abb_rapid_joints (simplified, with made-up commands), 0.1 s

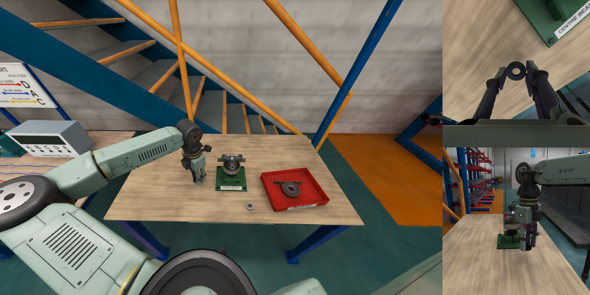R joints -53 98 90 121 83 86 -3, 635 -59 68, 0 0 -100, -91 -42 0, 37. Torso joints 590. Base. Camera 234 -28 602, 69 -25 -68, -34 -94 0
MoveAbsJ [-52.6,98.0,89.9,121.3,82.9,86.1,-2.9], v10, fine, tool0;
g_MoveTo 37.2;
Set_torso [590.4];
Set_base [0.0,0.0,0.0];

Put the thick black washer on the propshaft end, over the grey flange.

MoveAbsJ [-51.2,102.1,83.8,119.6,76.2,89.4,-7.5], v300, fine, tool0;
g_MoveTo 28.8;
Set_base [0.1,0.0,0.0];
